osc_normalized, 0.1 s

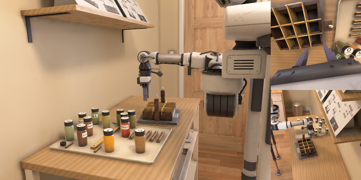R 626 -370 138, -1 0 -100, -17 99 0, 52. Base. Camera 249 817 422, 34 -92 -19, -94 -34 -4

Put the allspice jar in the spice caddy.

[0.072, 0.120, 0.007, 0.001, 0.002, 0.051, 0.06, 0.000, 0.000, 0.000]
